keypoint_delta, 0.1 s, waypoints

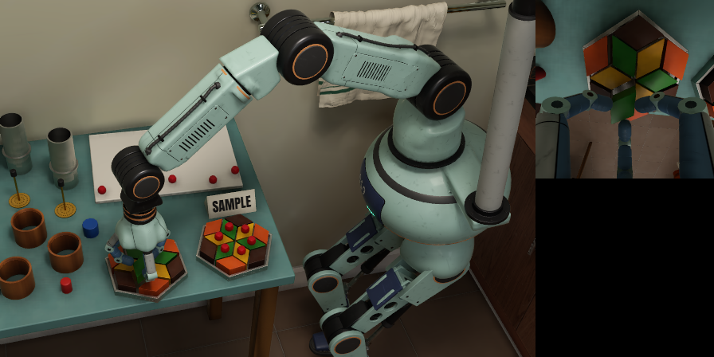R -154 1193 943, 0 100 -1, 99 0 -12, 31, tips 0 -26 133, 20 12 132, -19 11 132. Base. Camera 1248, 5 70 71, 100 -8 0

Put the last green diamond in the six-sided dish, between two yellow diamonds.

R500499500513501499486501502t500504498i497497498m502496498 B499500500
